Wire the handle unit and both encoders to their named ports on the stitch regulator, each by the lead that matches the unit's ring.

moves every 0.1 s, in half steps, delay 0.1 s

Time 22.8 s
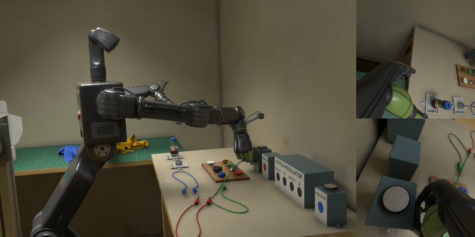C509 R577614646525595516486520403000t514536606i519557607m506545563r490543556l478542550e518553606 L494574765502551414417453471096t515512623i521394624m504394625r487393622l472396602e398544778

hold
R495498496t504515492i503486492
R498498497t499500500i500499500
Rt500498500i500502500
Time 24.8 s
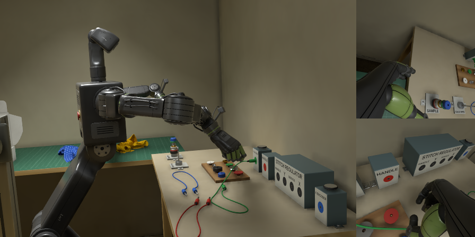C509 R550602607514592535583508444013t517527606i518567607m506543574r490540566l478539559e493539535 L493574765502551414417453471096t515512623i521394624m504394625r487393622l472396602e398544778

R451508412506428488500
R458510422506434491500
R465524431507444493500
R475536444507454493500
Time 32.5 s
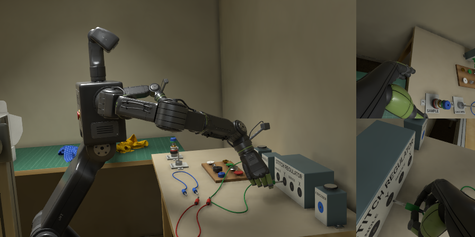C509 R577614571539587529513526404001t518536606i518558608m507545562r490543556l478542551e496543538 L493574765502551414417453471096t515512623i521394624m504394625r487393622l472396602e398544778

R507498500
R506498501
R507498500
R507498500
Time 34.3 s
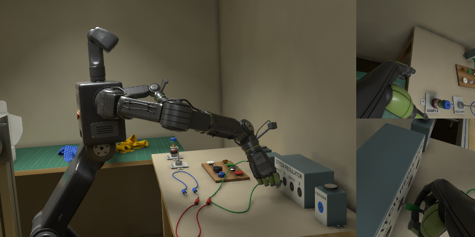C509 R583614571539588528512526404000t517536606i518558608m507545562r490543556l478542551e500544542 L493574765502551414417453471096t515512623i521394624m504394625r487393622l472396602e399544778

R518494504t506528480i507474479
R521496505
R523496505t506527480
R528496505
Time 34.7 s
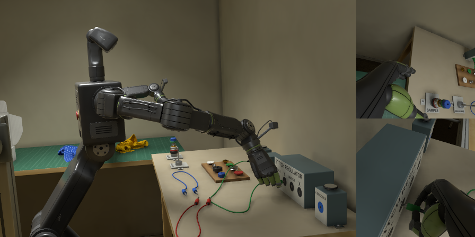C509 R584614571539588528512525404000t516537606i518558608m507545562r490543556l478542551e501544543 L492574764502551414417453471096t515512623i521394624m504394625r487393622l472396602e399544778

R531496505
hold
R511496502
R503496500
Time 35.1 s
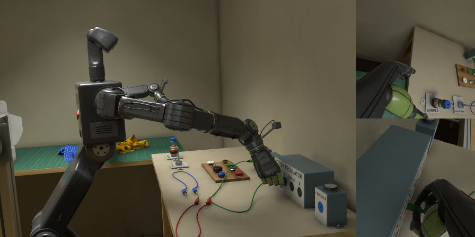C509 R587614572539588528512525404000t515537605i518558608m507545562r490543556l478542551e502545544 L493574765502551414417453471096t515512623i521394624m504394625r487393622l472396602e398544778

R503496500
hold
hold
R498496501
R494496499
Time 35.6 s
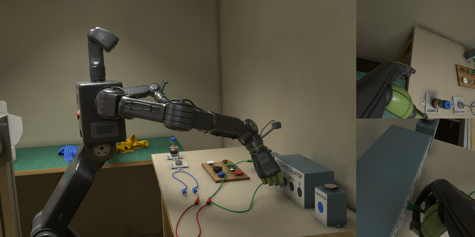C509 R586614572539588528512526404000t515537606i518558608m507545562r490543556l478542551e502545544 L493574765502551414417453471096t515512623i521394624m504394625r487393622l472396602e398544778

R494496499
Rt505525481i506474480
Rt504522485i505477484m500501499r500501499l500500499
Rt503518489i504481487m500501498r500501498
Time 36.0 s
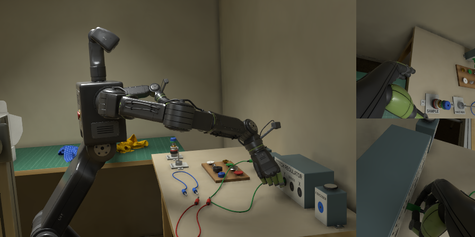C509 R586614572539588529513526404000t516537606i518558608m507545562r490543556l478542551e501544543 L493574765502551414417453471096t515512623i521394624m504394625r487393622l472396602e398544778

Rt502512493i503486492m500500499r500501499
R497498500t501504498i501495498m500499501r500499500
R499500498t500499500i500501500r500499501l500500501
Rt500497500i500503500
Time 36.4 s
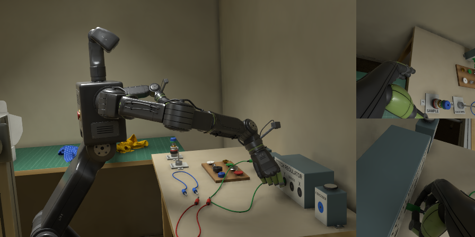C509 R586614572539588529513526404001t516536606i518558609m507545561r490544555l478542550e501544543 L493574764502551414417453471096t515512623i521394624m504394625r487393622l472396602e398543778

Rt500496501i499505500
Rt501491502i499508499m500499505r500499504l500500503
R499496498t501494501i499506499m500500507l501499503
R493484497t501497499i500503499m500501507r500498507l501498506
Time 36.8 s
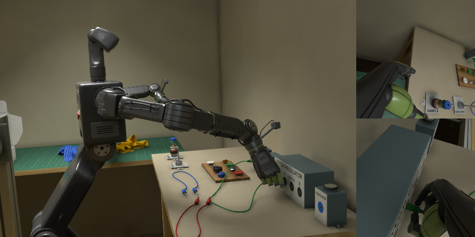C509 R586614572539588529513526404012t516528608i517566608m507544565r490542558l477542552e501545543 L493574765502551414417453471096t515512623i521394624m504394625r487393622l472396602e398544778

R485470496m499500506r500499504l501499503
R471456494500496500500m499499505r500500504l501498504
R453446489498488501500r500500502l501499503
R432448485494476499500r500500502
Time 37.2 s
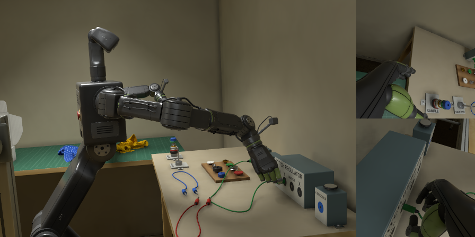C509 R583608571539588529514525404014t517527606i517567608m506544572r490541563l478540557e499542540 L493574765502551414417453471096t515512623i521394624m504394625r487393622l472396602e398544778

R413462479493464497500i500499500m500500501r500500502
R396482472492454496500l500500501
R386498469491444494500r500499501
R383506468490440493500
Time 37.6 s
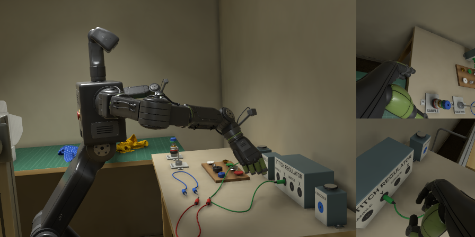C509 R561600566531589534543519412013t517527606i518567608m506543574r490541565l479539559e473538522 L493574765502551414417453471096t515512623i521394624m504394625r487393622l472396602e398544778

R385506470491440491500e348490454
R382506469494440492500e341492471
R382506469496440491500
R385508470496440488500
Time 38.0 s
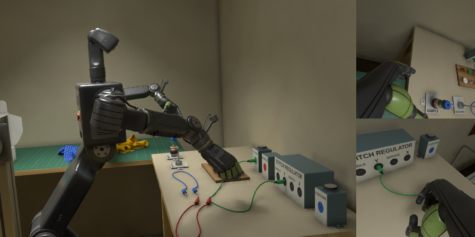C509 R535602559520589541579510440013t517527606i518566608m506543574r490540566l479539560e439535515 L493574764502551414417453471096t515512623i521394624m504394625r487393622l472396602e399544778

R390514471495444489500
R414522476496454491500
R439534480500464493500
R463546487499478496500
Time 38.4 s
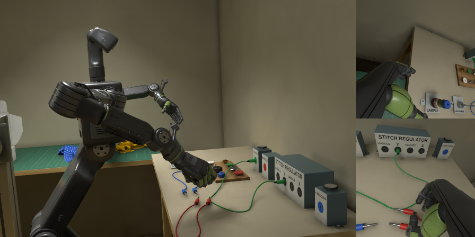C509 R513606554510589544596502474013t517527606i518566608m506543574r490540566l479539560e427518519 L492574764502551414417453471096t515512623i521394624m504394625r487393622l472396602e398544778

R483552493499490498500
R493544497
R499530498
R500514500500500500500
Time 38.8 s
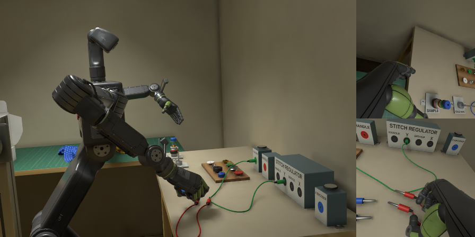C509 R509616552508589544598500481013t517527606i518566608m506543574r490540566l479539560e428524518 L493574764502551414417453471096t515512623i521394624m504394625r487393622l472396602e398544778

hold
hold
hold
hold
hold
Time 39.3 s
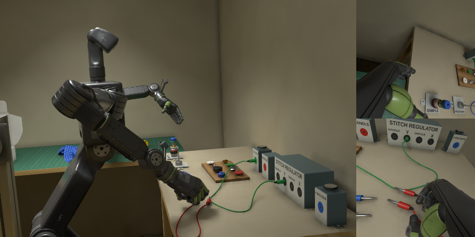C509 R509617552508589544598500481013t517527606i518566608m506543574r490540566l479539560e428525518 L493574764502551414417453471096t515512623i521394624m504394625r487393622l472396602e398544778

hold
R503500500
hold
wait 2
R504500512t500501500i500498500
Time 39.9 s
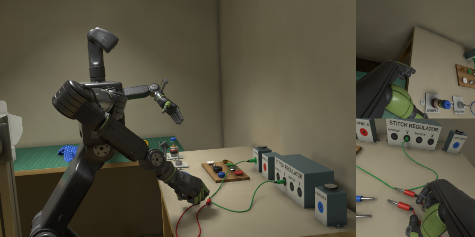C509 R509617552508589544598500481013t517527606i518566608m506543574r490540566l479539560e428525517 L493574764502551414417453471096t515512623i521394624m504394625r487393622l472396602e398544778

R508504524t501508498i501493497m500500498r500500499l500500499
R510508527502500499500t500504499i500497499m501500500r500501500l501500500
R509512526t501512495i502489495m500500498r500501498l500500498e483556500
R506514515500502500500t500501500i500498500m500500501r500500501l501500500e487544499
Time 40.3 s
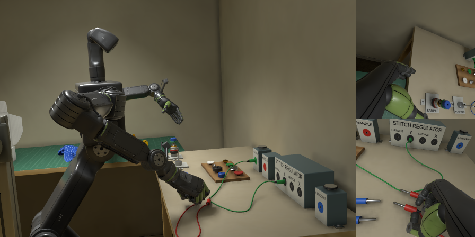C509 R511619558509589545598500481003t518534604i518560606m506543573r490541565l479539559e424535517 L493574764502551414417453471096t515512623i521394624m504394625r487393622l472396602e398544778

R502514506t501508497i502491496m500500498r500500498l500500498e495524504
R498514501t500494503i499506503m500500502r500500501l500500501e501514502
R500512500e500510500
R499512498t499493503i497510505e503510500
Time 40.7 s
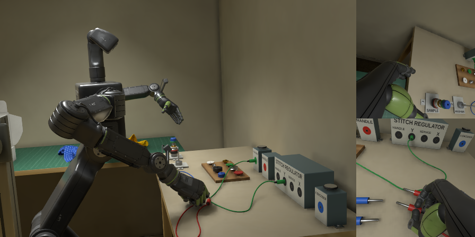C509 R512621559510589545598499480002t518534605i519558604m506543574r490540565l479539559e424539517 L493574764502551414417453471096t515512623i521394624m504394625r487393622l472396602e398544778

R499516498i498508506e503512500
Ri498509507e503510500
Ri497510508
Ri497511509
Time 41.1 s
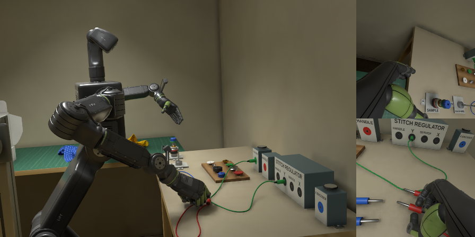C509 R512621559510589545598499480006t517531606i519560603m506543574r490541566l479539559e424540517 L492574765502551414417453471096t515512623i521394624m504394625r487393622l472396602e398544778

Ri497511510
Rt500497500i497513509
R503498498i499506502
R502488496t500497500i499506501
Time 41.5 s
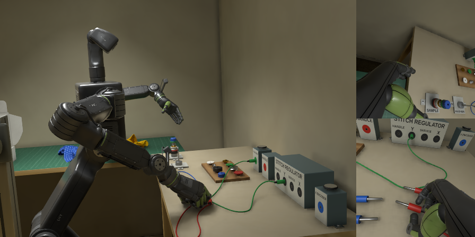C509 R511622558509589544598500480013t517529606i516570611m506543574r490541566l479539559e424540517 L493574764502551414417453471096t515512623i521394624m504394625r487393622l472396602e399544778

R503488498
Ri501496497
R502494499i501494497
R500492497
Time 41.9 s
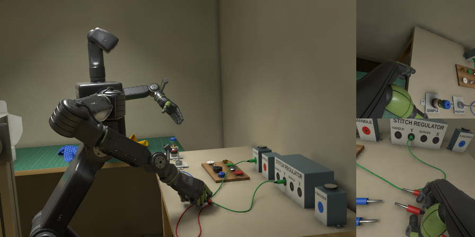C509 R512620558509589545598500480014t517527606i517569609m506543574r490541566l479539559e424538517 L493574764502551414417453471096t515512623i521394624m504394625r487393622l472396602e398544778

R498486494
R496482488
R494484482500500503500
R494488477
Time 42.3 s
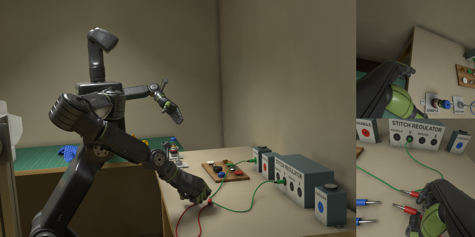C509 R511618556509589545598500480013t517527606i517567608m506543574r490541566l479539559e425534517 L493574764502551414417453471096t515512623i521394624m504394625r487393622l472396602e398544778

R494492482
R496494488
R498496494
hold
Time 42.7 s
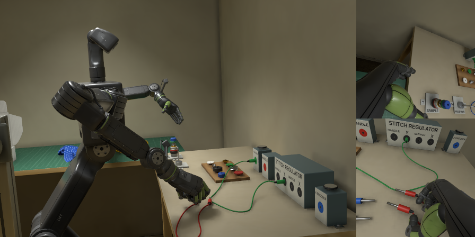C509 R510616553508589544598501480013t517527606i517567608m506543574r490541566l479539559e428525518 L493574764502551414417453471096t515512623i521394624m504394625r487393622l472396602e398544778

hold
Rt500501500i500498500
R502502503t500502499i501496498m500500499
R502504506t500501500i500498500m500501500
R501504509t500504499i501495498m500500499
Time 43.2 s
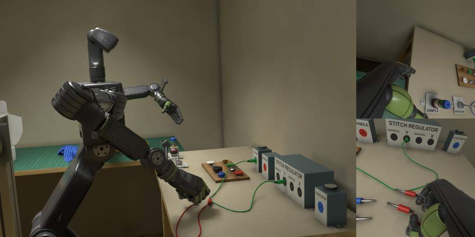C509 R510617553508589544598501480010t517529606i518564607m506543574r490541566l479539559e427526517 L493574764502551414417453471096t515512623i521394624m504394625r487393622l472396602e398544778

R503504510500498500500t500500501i500501501m500500501
R503504510
R503504508
R503504508
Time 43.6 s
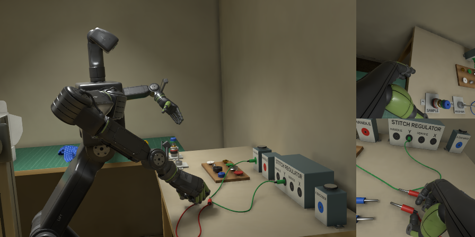C509 R511618555508589545598501481010t517529607i518565608m506543574r490541566l479539559e427530517 L493574764502551414417453471096t515512623i521394624m504394625r487393622l472396602e398544778

R501504509
R501504509
R503504508
R504504509
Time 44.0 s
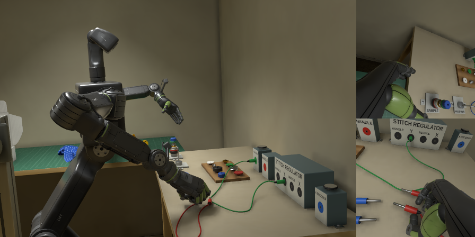C509 R511619557508589544598501481010t517529607i518565608m506543575r490541566l479539559e426534517 L493574764502551414417453471096t515512623i521394624m504394625r487393622l472396602e398544778

R501506509
R501506504500500497500
R501508502
R500510500500500500500
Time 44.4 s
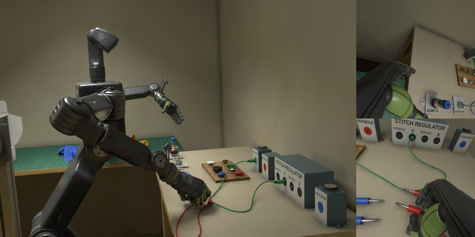C509 R512620558509589545598500481010t517529607i518565608m506543575r490541566l479539559e425537517 L493574764502551414417453471096t515512623i521394624m504394625r487393622l472396602e398544778

R500510500
R502510499
R500510500
R500510500
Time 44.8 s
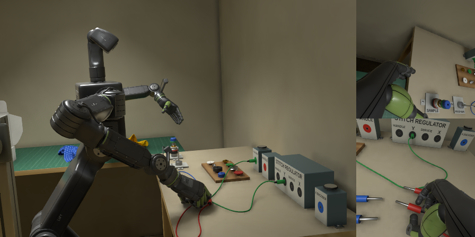C509 R512623558508589545598500481010t517529607i518565608m506543574r490541566l479539559e425539517 L493574764502551414417453471096t515512623i521394624m504394625r487393622l472396602e398544778

R500510500
R500498500
hold
hold
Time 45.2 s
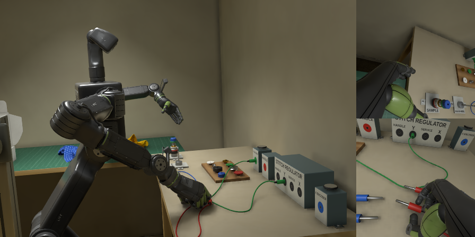C509 R512623559508589544598500481010t518529607i518565608m506543575r490541566l479539559e425539517 L493574764502551414417453471096t515512623i521394624m504394625r487393622l472396602e398544778

hold
hold
hold
R502502499
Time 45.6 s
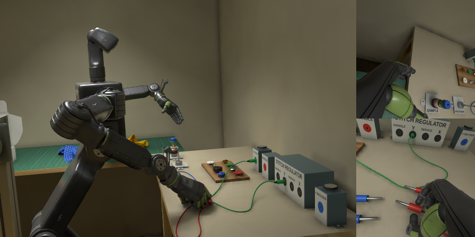C509 R512623559508589545598500481010t518529607i518565608m506543575r490541566l479539559e425539517 L493574764502551414417453471096t515512623i521394624m504394625r487393622l472396602e398544778

hold
R502502499
hold
hold
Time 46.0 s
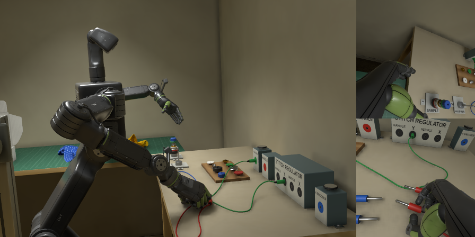C509 R512623558508589545598500481010t518529607i518565608m506543574r490541566l479539559e425539517 L493574765502551414417453471096t515512623i521394624m504394625r487393622l472396602e398544778

Rt499505500i500495500
hold
Rt500505500i501495500
Ri501495500
Ri500497500
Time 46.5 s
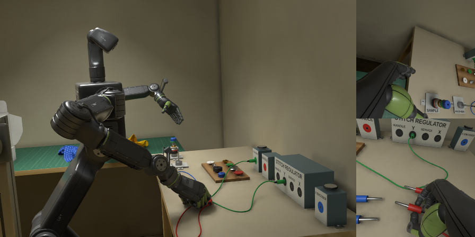C509 R512623558508589545598500481004t518533607i518560608m506543574r490541566l479539559e426539517 L493574765502551414417453471096t515512623i521394624m504394625r487393622l472396602e398544778

Rt500501498i500495497
Rt501514491i503484490m500500497r500500498l500500498
Rt503524484i506476482r500500497
Rt503523486i505479485m500500497l501500497
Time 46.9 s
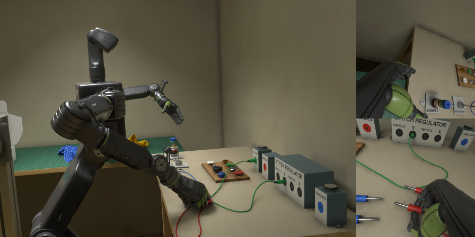C509 R512623558508589545598500481001t518534605i519557607m506543573r490541565l479539558e426539517 L493574764502551414417453471096t515512623i521394624m504394625r487393622l472396602e398544778

Rt502518490i504483489m500500497r500500497
Rt502514493i503486493m500500497r500500497l501501498
Rt501512494i502488494m500500497l500500498
Rm500500497r500500497l500500498
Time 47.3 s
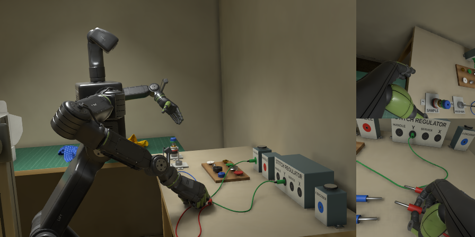C509 R512623558508589545598500481001t518534606i519557607m506543569r490541561l479540555e426539517 L493574764502551414417453471096t515512623i521394624m504394625r487393622l472396602e398544778

Ri501487492m500500497l500500498
Rt502516491i498485490m500500497r500501497l500501498
R500498497t503519489i498483488m500500497l500501498
R500488497t504521487i501480486m500501498
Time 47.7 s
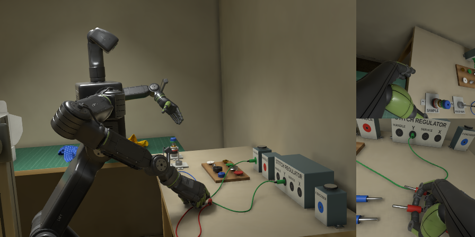C509 R512623558508589545598500481000t517535606i521557607m506543565r491541558l479540553e426539517 L493574765502551414417453471096t515512623i521394624m504394625r487393622l472396602e398544778

R502472503t504518489i502483489m500501498r499501498l500501498
R507454510500504500500t503513493i502487493m500501498
R516442518500512503500i502488493m500501499l500501499
R525436531501518504500t502513493r500502499
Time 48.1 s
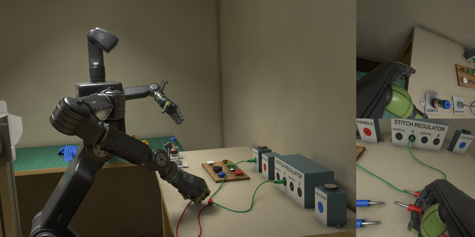C509 R513616560509589544598501479001t518534606i519557607m506545562r490542556l478542551e423537517 L493574764502551414417453471096t515512623i521394624m504394625r487393622l472396602e398544778

R537442545502526506500
R551458557501536509500t502516491i502485490r500501500
R560472566500542510500t503519489i502482488
R563486570500546510500t503521486i503480486
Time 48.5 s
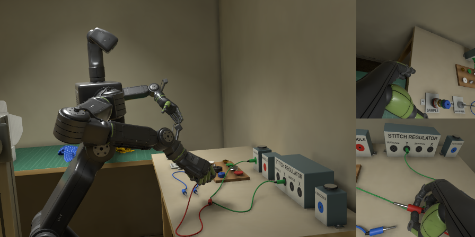C509 R522605570514590542590506457001t518534606i519557607m506545562r490543555l478542550e436546516 L493574764502551414417453471096t515512623i521394624m504394625r487393622l472396602e398544778

R563494573503548510500t504524484i505478484
R560498570503548508500t504526482i506477482
R559500568503548508500t504527481i506476481
R562504576504550509500e675460589
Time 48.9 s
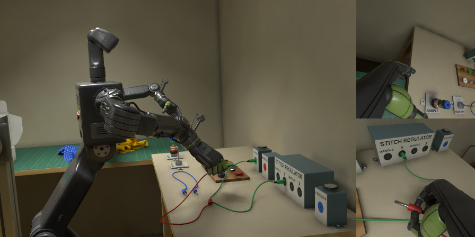C509 R534604584521590538572512432001t518535606i519556607m506545562r490543555l478542550e467540520 L493574764502551414417453470096t515512623i521394624m504394625r487393622l472396602e398544778

R569504586507552510500e656474607
R571506592510554510500e635486622
R571502589510554507500e608492622
R564510579509546506500e579502610
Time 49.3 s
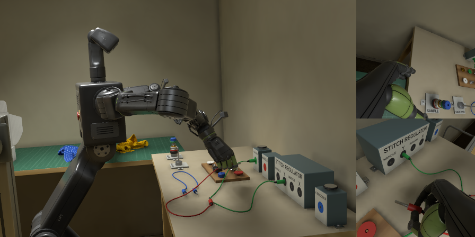C509 R552606604529590531534521408001t518535606i519557607m506545562r490543555l478542550e506533549 L493574765502551414417453471096t515512623i521394624m504394625r487393622l472396602e398544778

R560518563507536503500e557510597
R548526539504526502500
R535530522503514500500
R525528507
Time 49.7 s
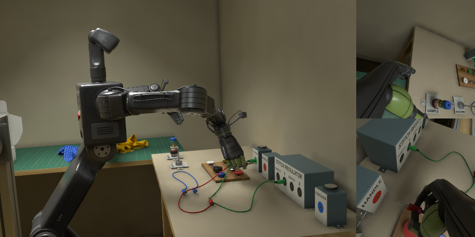C509 R564611617534590527510525404001t518535606i519557607m506545562r490543555l478542550e515536565 L493574765502551414417453471096t515512623i521394624m504394625r487393622l472396602e398544778

R516520501502500499500t503522485i505478484
R508510497t502519488i504481487m500501498r500501498l500501499
Rt502515492i503485491
R499498498t502512494i503487493m500500499r500501499
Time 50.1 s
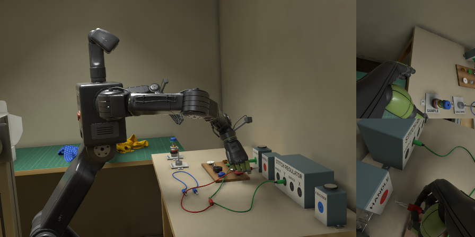C509 R567615617534590527509525404001t518535606i519557607m506546561r490544555l478543550e516538567 L493574765502551414417453471096t515512623i521394624m504394625r487393622l472396602e398544778

Rm500499501r500500501l500499500
R499498498
hold
hold
